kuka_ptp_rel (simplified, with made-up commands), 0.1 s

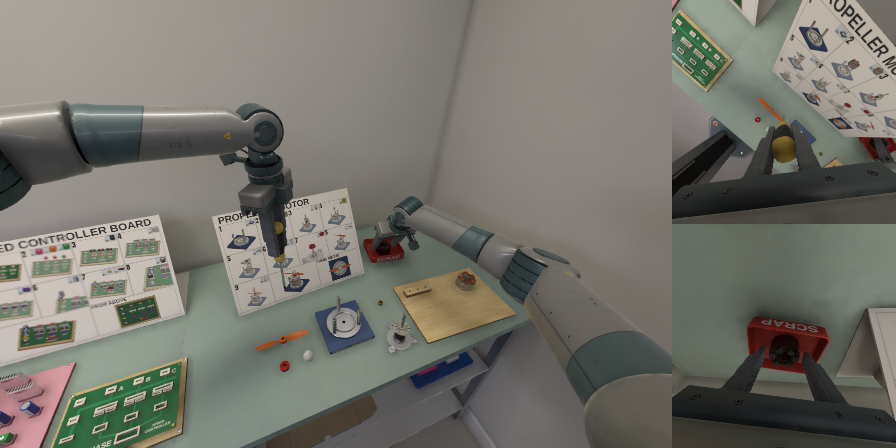R joints 65 36 -68 64 56 -60 27, 858 -352 39, 50 1 -87, -3 100 0, 68. L joints 109 16 -101 89 -72 85 133, 620 16 287, 0 0 -100, 89 -46 0, 29. Torso joints 774. Base. Camera 145 -20 667, 80 -17 -57, -20 -98 0

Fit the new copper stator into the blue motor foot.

R: PTP_REL {A1 1.44, A2 1.45, A3 -0.38, A4 1.23, A5 2.56, A6 -2.81, A7 -1.21}
L: GRIP(18.7)
